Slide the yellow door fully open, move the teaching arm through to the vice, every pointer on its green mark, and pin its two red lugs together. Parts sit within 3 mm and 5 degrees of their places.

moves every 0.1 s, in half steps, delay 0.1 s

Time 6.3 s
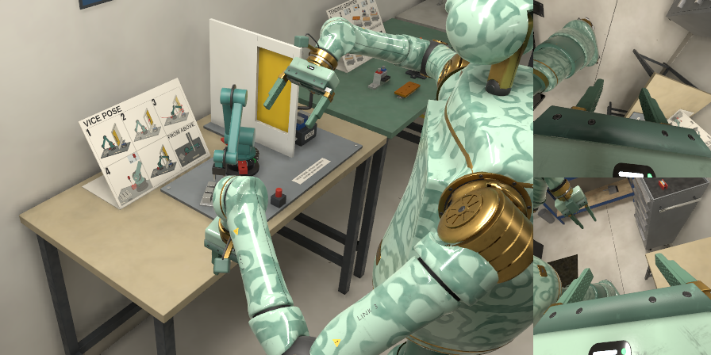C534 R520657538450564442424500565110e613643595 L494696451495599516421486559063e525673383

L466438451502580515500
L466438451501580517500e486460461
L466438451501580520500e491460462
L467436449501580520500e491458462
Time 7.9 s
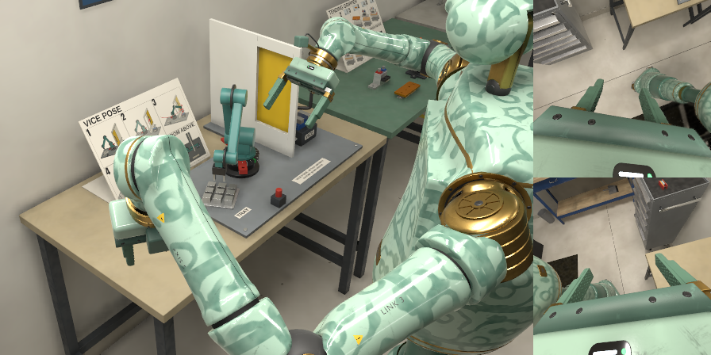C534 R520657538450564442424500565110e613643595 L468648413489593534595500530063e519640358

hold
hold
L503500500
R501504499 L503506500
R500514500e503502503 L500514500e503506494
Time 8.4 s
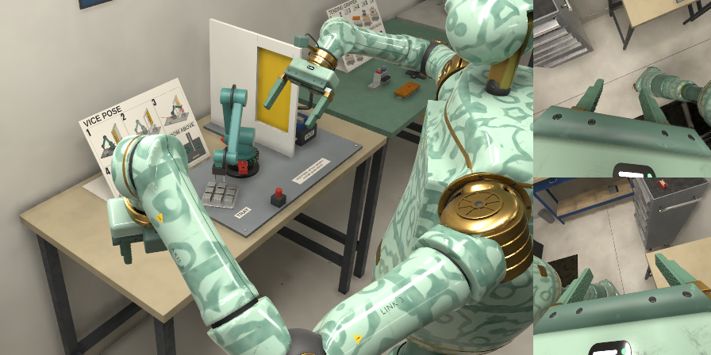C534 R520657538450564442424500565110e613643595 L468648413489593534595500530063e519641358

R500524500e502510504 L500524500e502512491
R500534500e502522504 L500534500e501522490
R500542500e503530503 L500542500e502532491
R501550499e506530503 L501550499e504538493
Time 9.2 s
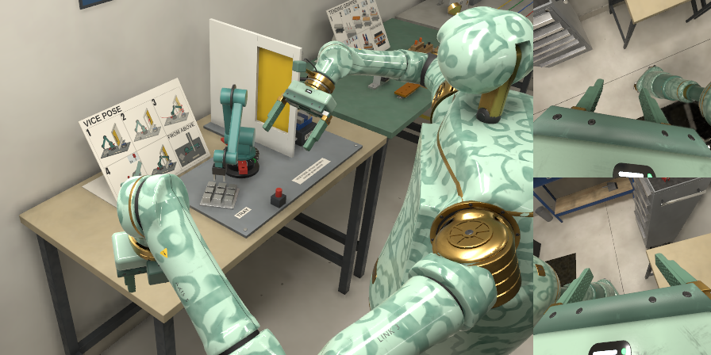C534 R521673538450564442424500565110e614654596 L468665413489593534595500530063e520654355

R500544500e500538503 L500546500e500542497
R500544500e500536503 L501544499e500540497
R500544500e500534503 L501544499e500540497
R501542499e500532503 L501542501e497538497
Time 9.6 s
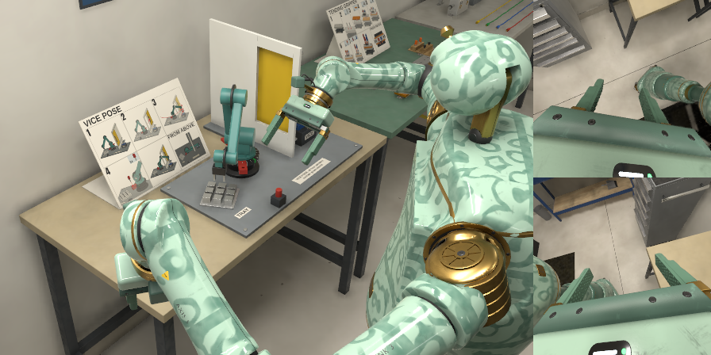C534 R520683538450564442424500565110e614662596 L468674413489593534595500530063e520663354

R501542499e500532503 L501542501e497540497
R501542501e500534503 L500542500e497540497
R501546501e500534503 L501546499e498542496
R500546500e500532503 L501546499e498542496
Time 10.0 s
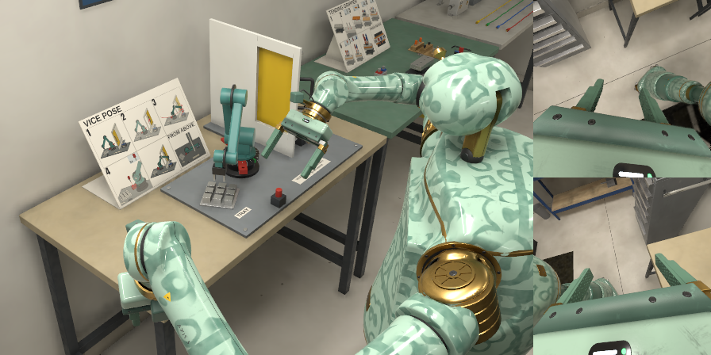C534 R520693538450564442424500565110e614669597 L468684413489593534595500530063e520671353

R500546500e500528503 L500546500e497542497
R500542500e500526503 L500542500e496540499
R501542499e500524503 L500542500e497540497
R501540499e500522503 L501540499e497538497
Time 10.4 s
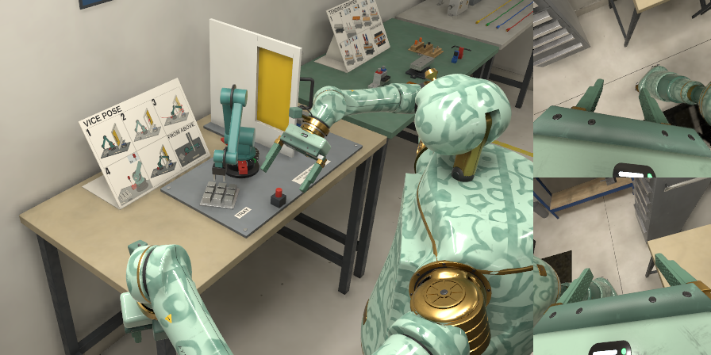C534 R520703538450564442424500565110e615674597 L468695413489593534595500530063e519680353

R501538499e499532501 L501540499e498536496
R500536500e497550500 L501536499e496534496
R500536500e496568499 L501534501e496534496
R501530499e496568499 L501530501e494532497
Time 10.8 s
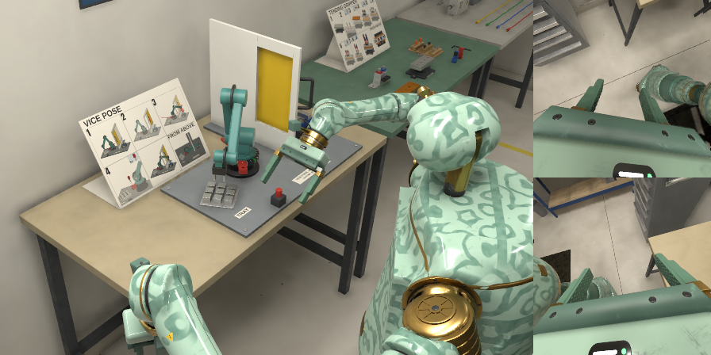C534 R520712538450564442424500565110e614685597 L468703413489593534595500530063e519688352

R503522500e496552499 L501520499e494522497
R503512500e499530499 L501510499
Re499510499
L503500500
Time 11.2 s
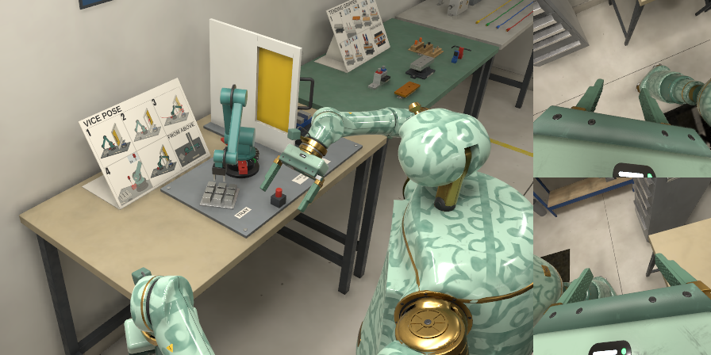C534 R520714538450564442424500565110e614692597 L468705413489593534595501530063e518691351

hold
hold
R500500500
B500499499
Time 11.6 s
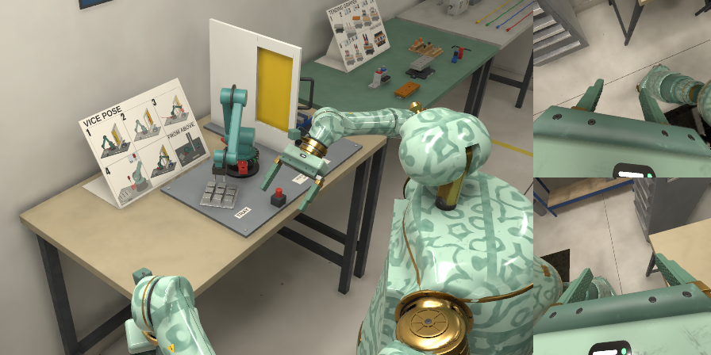C534 R520715538450564442424500565110e614692597 L468706413489593534595500530063e518691351

B502494498
B504488495
B505481492
B507475490
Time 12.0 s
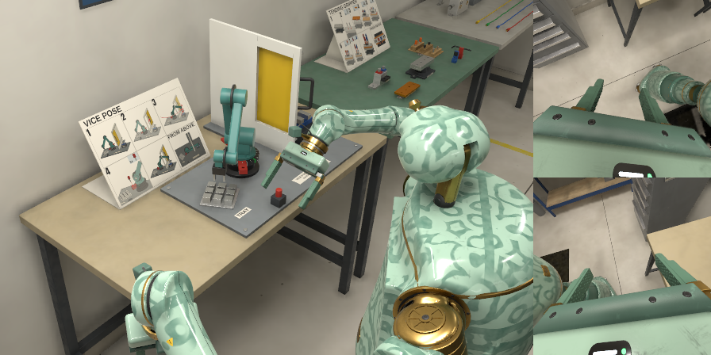C534 R521714544449564443425500566110e616692602 L467706420489593534596500529063e516691357

B509469488
B510463485
B511457482
B513452480
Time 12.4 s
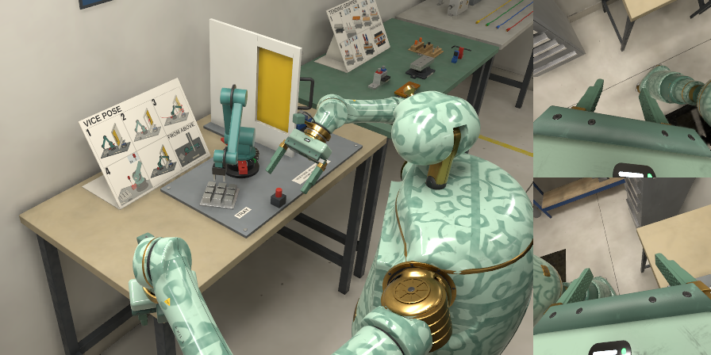C534 R524714563447564445428500569110e621692617 L465706441491593535597500525063e512691377

B515447478
B515442477
B516438475
B517436474
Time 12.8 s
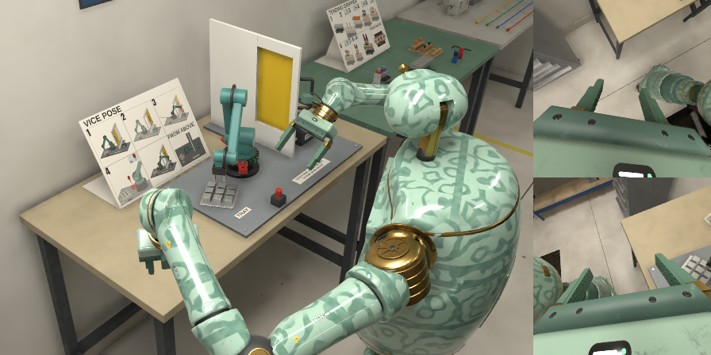C534 R532715598443564449434500575110e631692640 L464706481494593535599500517063e505691408

B518434473
B518431472
B518429471
B519428470
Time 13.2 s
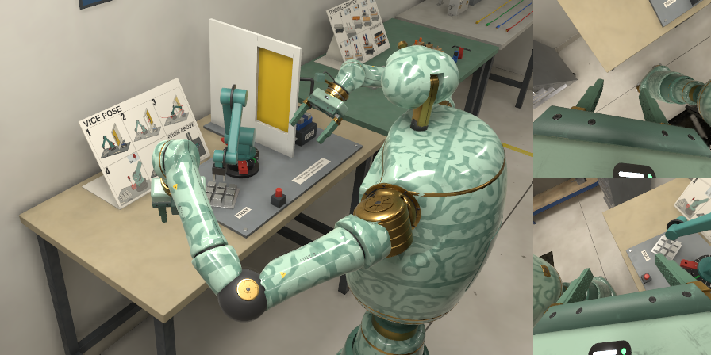C534 R544714633438564454440500580110e646692667 L465706523497593536600500508063e501691446

B519428470
B518430471
B518430472
B518432473
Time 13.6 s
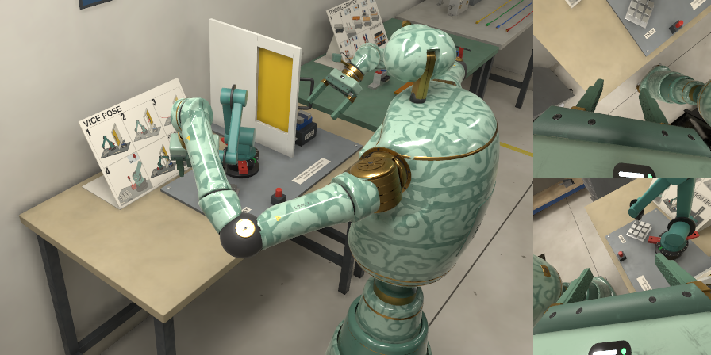C534 R556715665435564459446500584110e663692694 L470706560499593536600500501063e500691486

B518433473
B517437474
B516440475
B515445477
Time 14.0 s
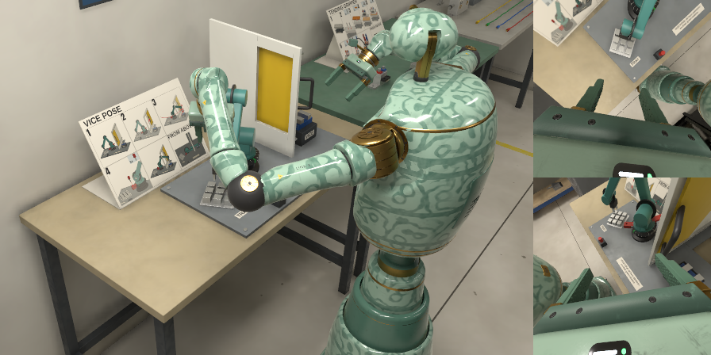C534 R574715699432564465454500589110e680692716 L478706603502593535600500492063e501691522

B513450480
B512454481
B511460483
B510465486
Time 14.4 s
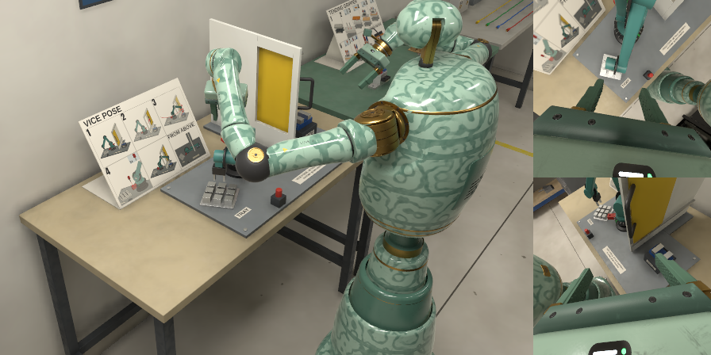C534 R585715718430564468458500591110e694692732 L485706626504593535599500487063e504691548

B508471489
B506478491
B504484493
B502491496
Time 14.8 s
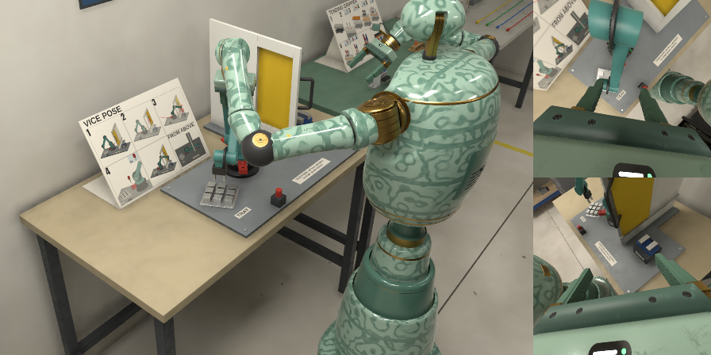C534 R592715728429564470461500592110e701692740 L489706640505593535599500485063e507691561

hold
hold
hold
hold
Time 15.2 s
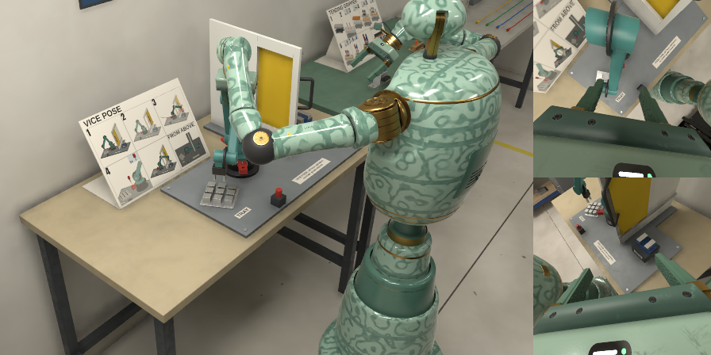C534 R592714729429564470461500592110e702692740 L490706640505593535599500484063e507691562

hold
R488500492500500500460e489484509 L500500500
R474502484500500500460e475498516 L499502499
R455502476500500500460e446554521 L497504500
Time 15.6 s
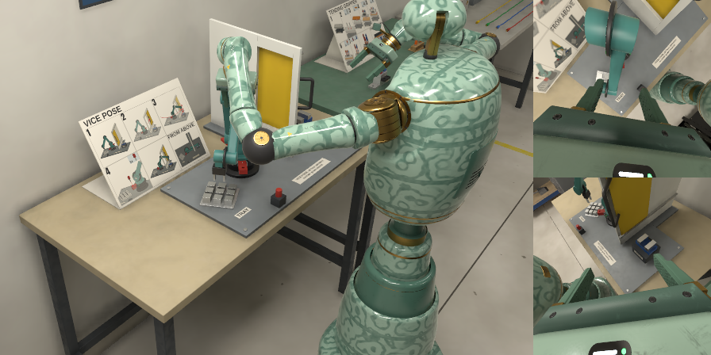C534 R590715727430564470461500592074e700691742 L490706640505593535599500484063e507691562

R437504465499500501474 L497504503
R423506458500498500500 L497504506
R412504451500498500500 L496504504500498500500
R406504446 L495506503
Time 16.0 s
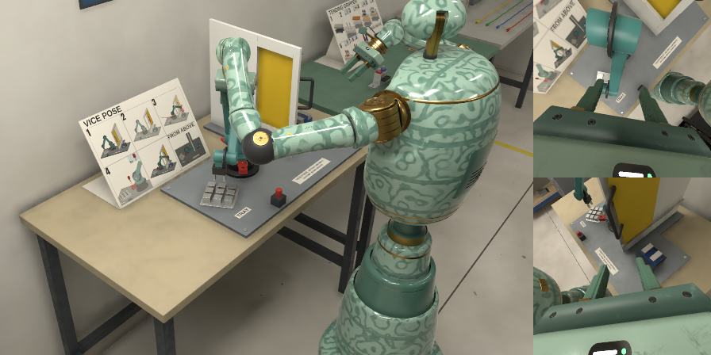C534 R571716717430564469459500591048e678708747 L489707641505593535599500485063e507692563

R408506447 L497506503
R412514451500498500500 L497506503
R423524458 L496506504
R436532467 L496506504
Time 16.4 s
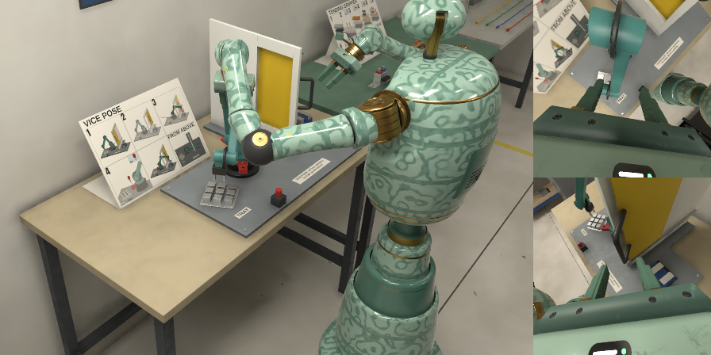C534 R554719708431565468458500591048e654715747 L488708642505593535599500485063e507693564

R452536476 L497504506500498500500
R466530483500502503500 L499504504
R481520491 L497504503
R491510498500500500460 L496506504
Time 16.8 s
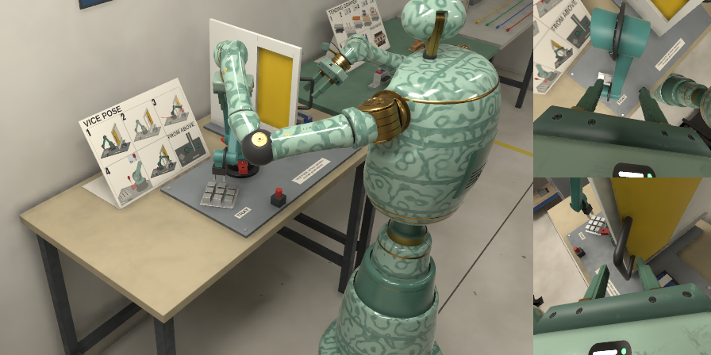C534 R546726704430564468459500591048e647719744 L487710643505593535599500486063e506694565

R497504500500500500460 L496506504
R500500500499500501460 L497512506
R501500499499500501487 L499524510
R496500504500500500500 L501540517
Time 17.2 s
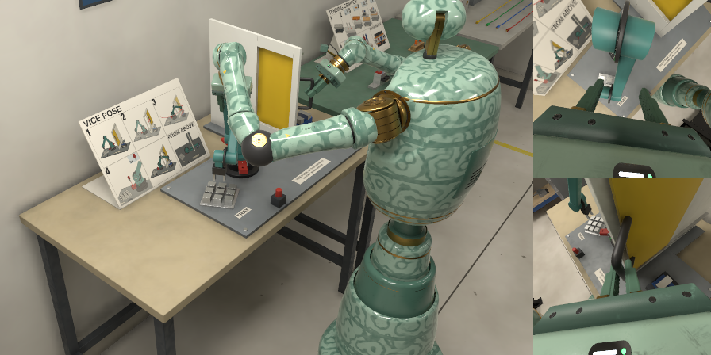C534 R546726704430564468458500591012e647720743 L486714645505593535599500486063e507696566

R484500512 L503554521
R465500527 L503562524500498500500
R444500544 L503560524
R428500556 L501550520
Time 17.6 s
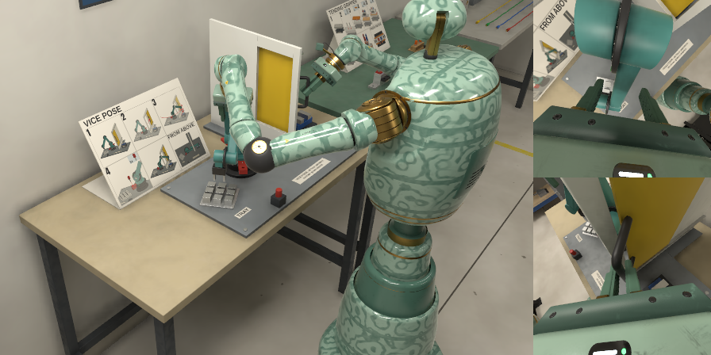C534 R539726709431564468458500591012e642718743 L487725649505594535599500487063e508703569

R421500561 L501536514
R419500564 L502522507
R419500564e432480483 L502510504
R419500564e429476477 L500504503500500500460
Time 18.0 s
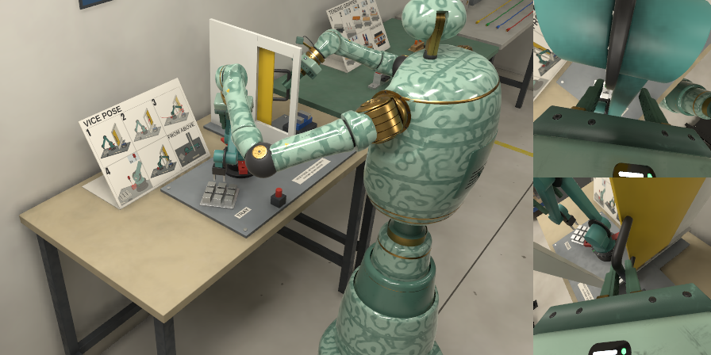C534 R520726724431564467457500590012e628714741 L487731652504594535599500487063e509707570

R423500560 L499500501500500500460
R432500555 L500500500500500500460
R446500543 L500500500500500500470
R464500532
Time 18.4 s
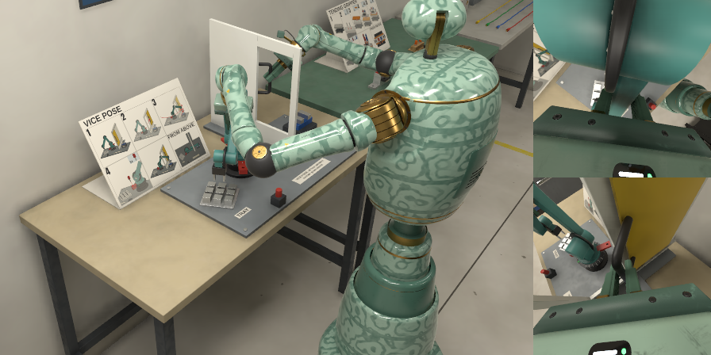C534 R507726733431564467457500590012e615707736 L487731652504594535599500487030e509707570

R477500520
R489500512
R496500507
hold
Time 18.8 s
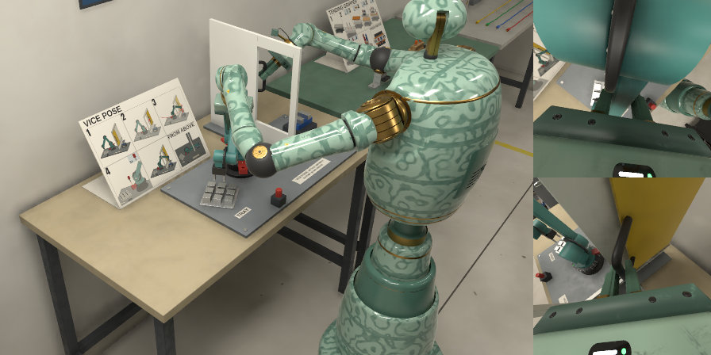C534 R505726735430564468458500591012e612705735 L487731652504594535599500487030e509707570

hold
R496500507500502500534 L502494504497498500500
L508488509494494500500
R499500504 L518482519489482501500
L530474527484468499500
R509498502 L539470535482454500500
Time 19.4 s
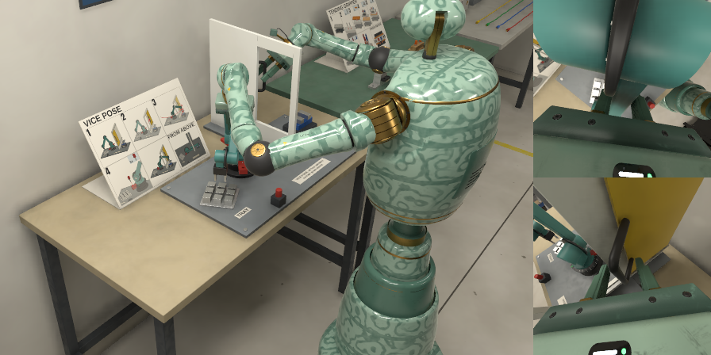C534 R504726735430564468458500591046e611705735 L490730653501596527600500498030e507703574

R509498505 L543470541483446498500
R516490509 L539472546484442497500
R525480514500500500524 L532474548483440495500
R539472519500498500500 L524476548484440494500
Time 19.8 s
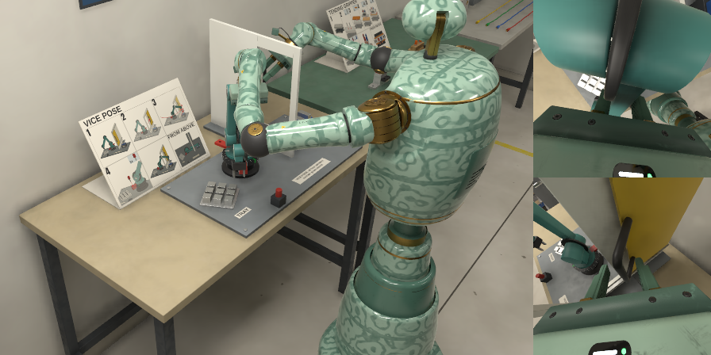C534 R507723736430564469458499591063e614705737 L498726659496599511593500536030e504693585

R553470518500492497500 L517478550485440492500
R564480509503482494500 L509480551485440490500
R569494500504474493500 L501482549487440491500
R572504492505468491500 L495490544493440493500
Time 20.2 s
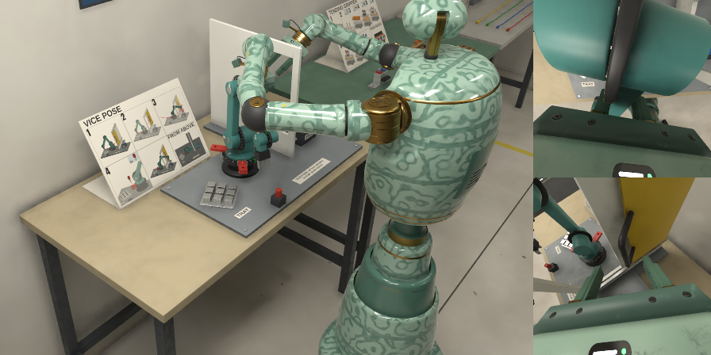C534 R519719738434566464451499587070e624703743 L502723667501600499575500566030e505683599

R574508489507464490500 L494498540497440497500
R576510487508462488500 L491508535503440505500
R572512489508462488500 L488514532505440512500
R559510491507468490500 L483518528505440518500
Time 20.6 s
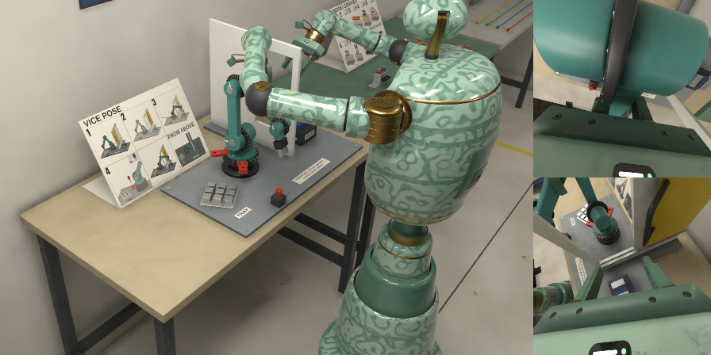C534 R535720736450573453431498572070e632700747 L503723674502600499543500590030e507680604

R545508492504476493500 L480518525504440520500
R525504496501486496500e507500504 L477516523501440520500
R507502498500494497500 L476516518500440518500
L475514516498440514500
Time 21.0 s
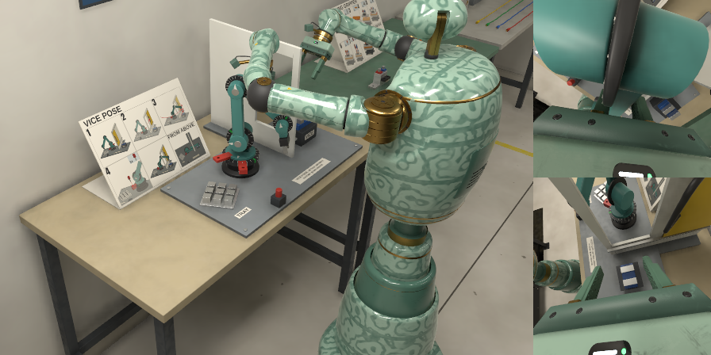C534 R544722734460576449421500562070e634699749 L502725680489599501503500600030e508677609

R496500499 L477510514498440509500
L478508513497440506500
L478506510497440503500
L479504508499440501500
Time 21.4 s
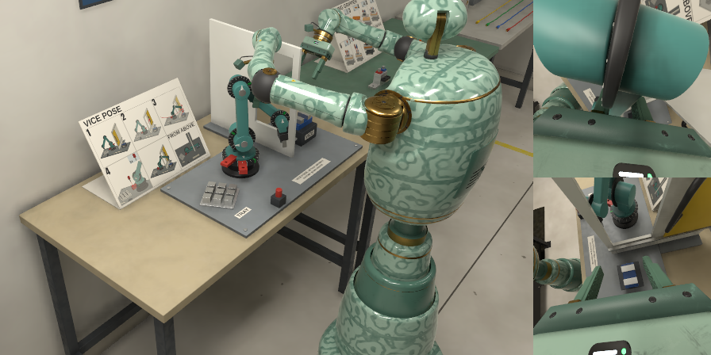C534 R544722734460576449421500561070e634699749 L499726685485599493459500591030e512674616

L479500508500440500500
L484490512504442496500
L490480515512448489500
L497466519523460480500
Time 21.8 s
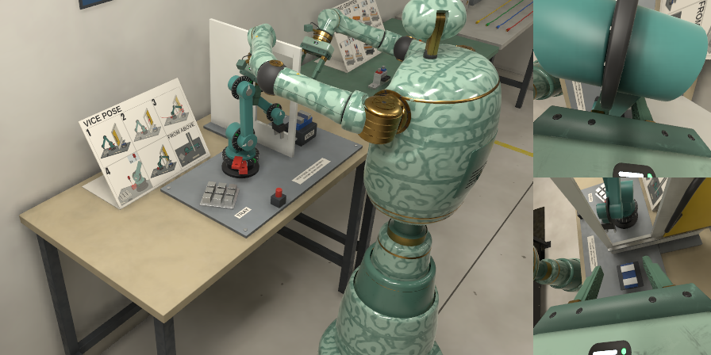C534 R543722734460576448421500561070e634699749 L497726688490599490430500571030e515672622

L505454521535472473500
L510446519542484468500
L512442516545494468500
L511440512546496469500
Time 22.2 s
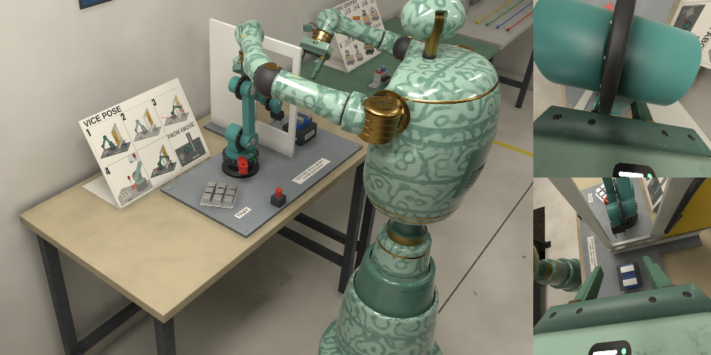C534 R543722734460576448421500561070e634699749 L498720692513598517419500559030e510674613

L509440508545498468500
L507444507541498472500
L509452508530500478500
L515472516514500491500
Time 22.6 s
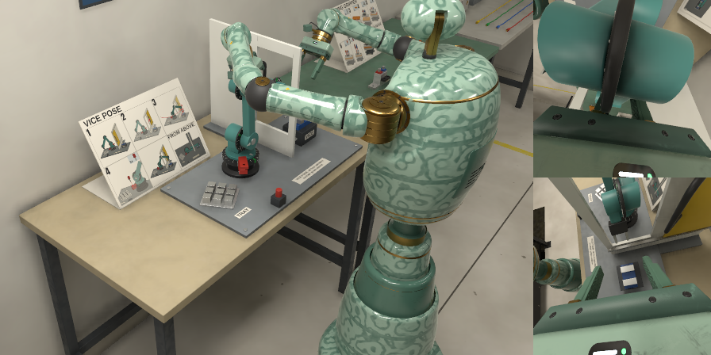C534 R543722734460576448421500561070e634699749 L500714694529587540419500558030e507680605

R504498498 L524490530497500503500
L537510549482500514500
L548524564471500520500
L547530561471500520500
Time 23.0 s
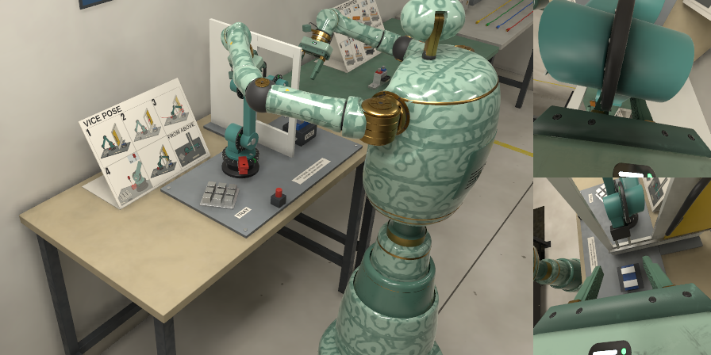C534 R543722733460576449421500561070e634699748 L503715699524591533418500558030e511676616

L540524549478502515500
L527512532489502509500
L520500520497502503500
L515494513
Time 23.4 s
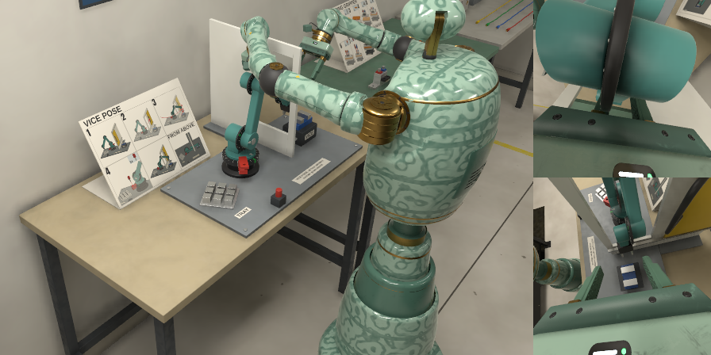C534 R543722734460576449421500561070e634699749 L507721706513597519418500557030e517675626

L513492509501502499500
hold
hold
hold
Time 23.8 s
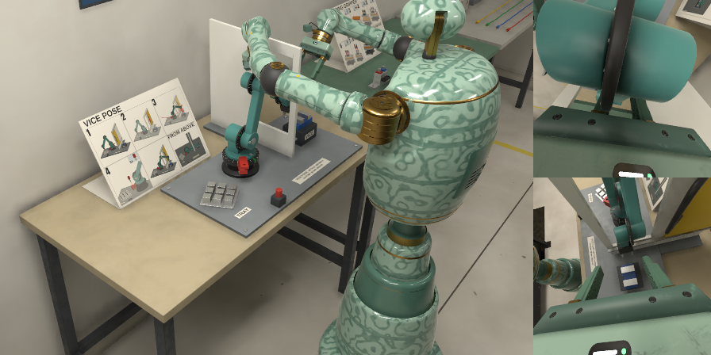C534 R543722734460576449421500561070e634699749 L507721706513597519418500558030e517675626

hold
hold
R506498503
R507498504
R507498504
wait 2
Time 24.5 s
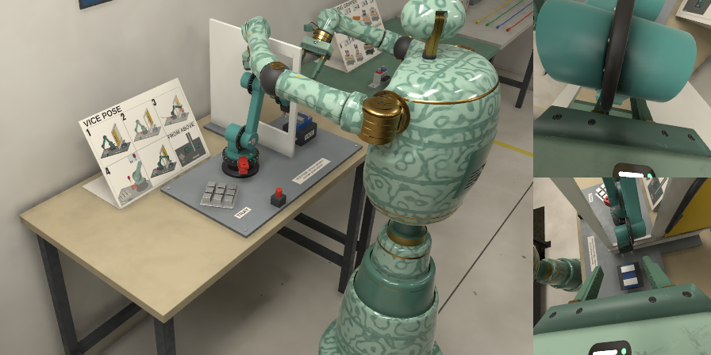C534 R543722734460576449421500561070e635699749 L507721706513597519418500558030e517675626

R501508499499498501500 L512492508
R497518495495498503500 L509494505501502499526
R489534488488498508500 L506496503
R482546481484498512500 L504498501
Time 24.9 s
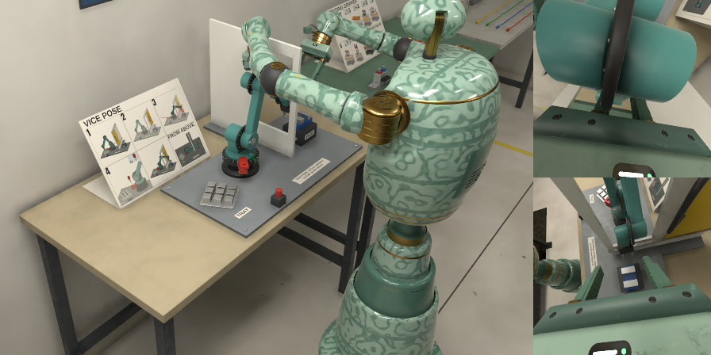C534 R542727732458571444420501560070e634702748 L508720706514597519419500558056e517675626

R477554477482498514500 L498496496
R474556475482498514500 L495482493
R476558473482498514500 L494458489
R477556474482498514500 L495438485
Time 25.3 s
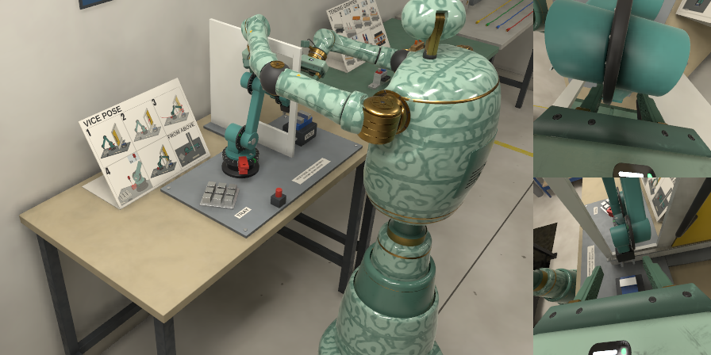C534 R536739727453559434419500558070e632713743 L507715705514597519419500558056e516673625

R477550472485498511500 L504430477e496454478
R475542467491498508500 L514436467e488458468
R475534465 L535456448e477468445
R477530466499500501500 L556480432e467484425
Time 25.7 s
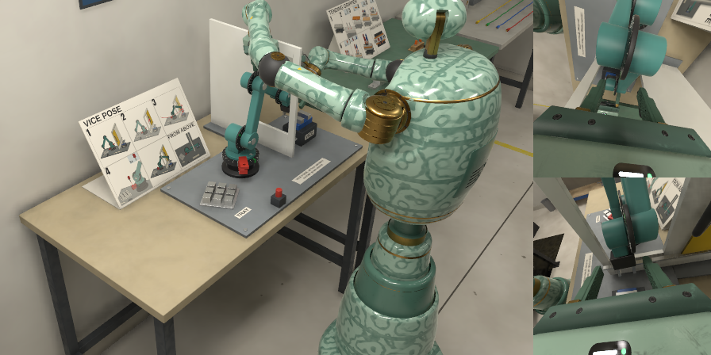C534 R532748721451552430418500557070e628719738 L510704698514597519419500558056e514665617

R480520471 L569492422e468490418
R484516475 L572502419500500497492e474494418
R492510485 L561518420500496497500
R495506490500500500460 L545534422500492497500
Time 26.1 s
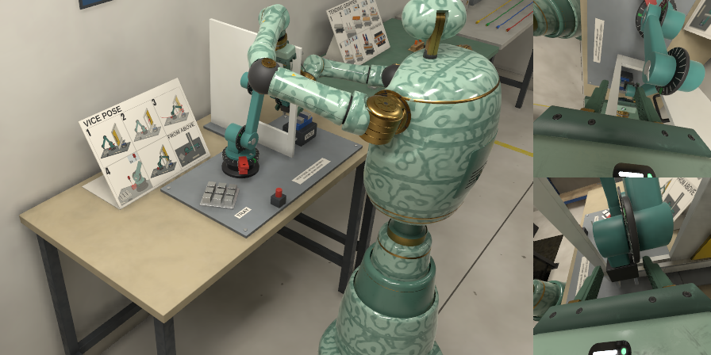C534 R528751716451552430418500557070e625721735 L524705681513597521418499557048e507664600

R498502496500500500460 L523554424500488497500
R500500497500500500460 L507572423500484497500
R501500499500500500490 L499580424501482499500
R501500499500500500490 L497580425503482497500
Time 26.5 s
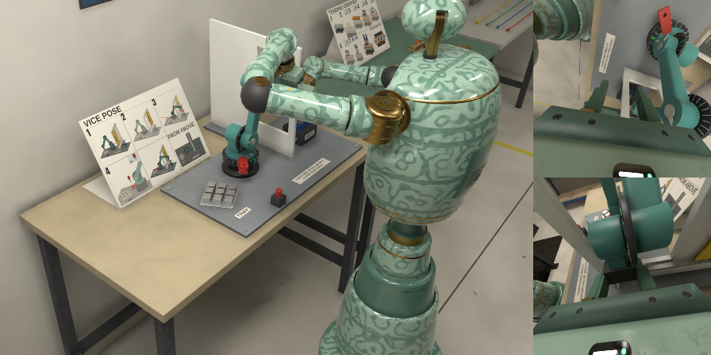C534 R528752716451551430418500557042e625721734 L526721664511597524411499546048e504671583

R501500499500500500490 L494578425503482497500
L494578425501482499500
L496578427501482499500
L496580427501482499500
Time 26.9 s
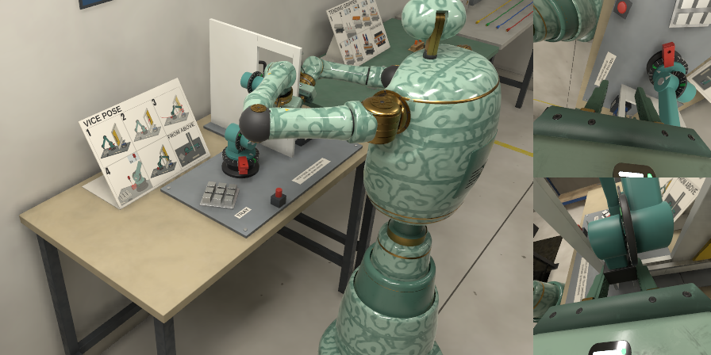C534 R528752716451551430418500557042e625721734 L524738648509596527406500533048e506681564

L496578427501482499500
L496580424503480500500
L494578425503482500500
L496572429501482499500
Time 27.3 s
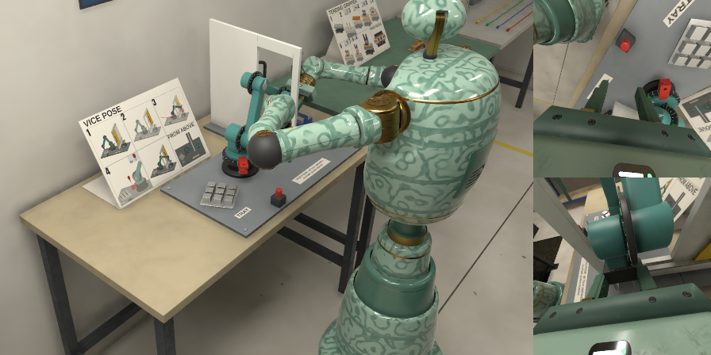C534 R528752716451551430418500557042e625721734 L522755632506595529402500520048e512688547

L497560444501486499500
L498544458503490500500
L499522477
L500506492500498500500
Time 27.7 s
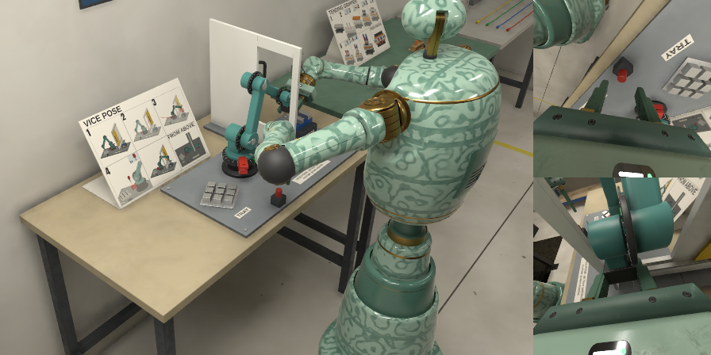C534 R528752716451551430418500558042e625722734 L522763625504595531401500514048e517689539

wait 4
L501498501
hold
L501498501
hold
hold
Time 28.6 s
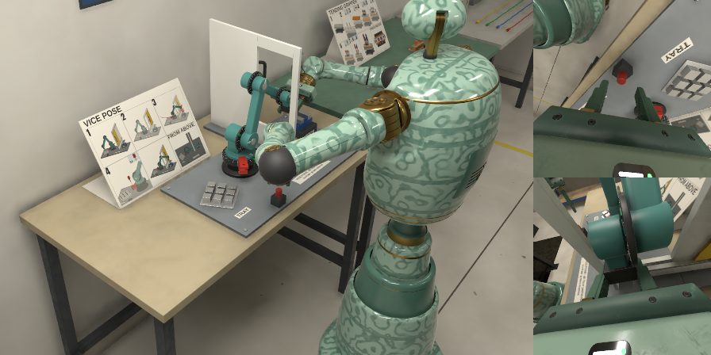C534 R528752716451551430418500558042e625722734 L522763625504595531401500513048e517689539

hold
R509484511507500495500 L502510504
R520468523515500489500 L502522510
R529444537523500483500 L502538518
R535426542530500478500 L507550522
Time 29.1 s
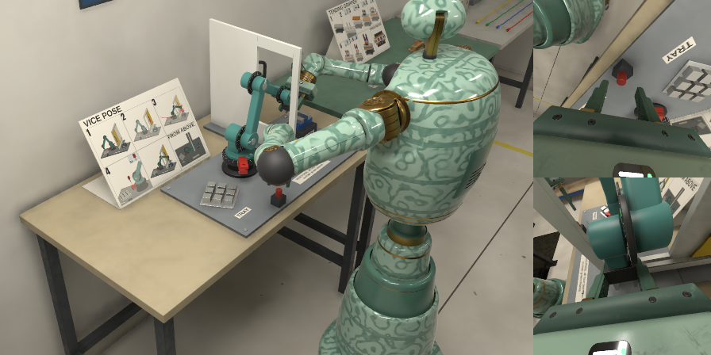C534 R530748719454560435419500558042e627716739 L522766626504595531401500513048e516692542

R535412539531500477500 L505550521
R532408534533500475500 L505540515
R527406527533500475500 L503526508
R522404520533500475500e474412509 L502514504501500501460
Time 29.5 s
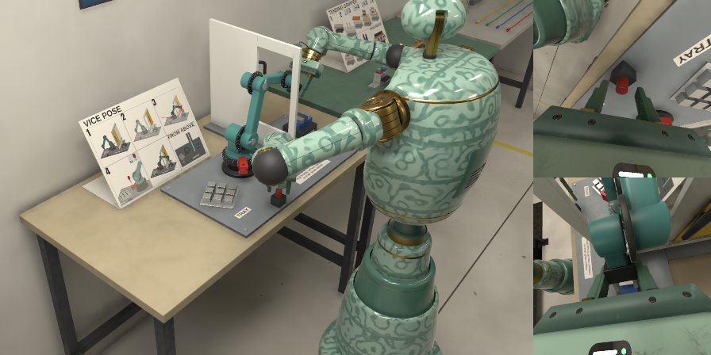C534 R538730728469584456419501559042e626698746 L523776631505595531401500513048e513697547

R518402513534500474500e463406496 L501506501500500500460
R513406506531502474500e462402488 L501500499500500500460
R509420502524500482500e468416485 L501498499500500500480
R506446500516500488500e478448486
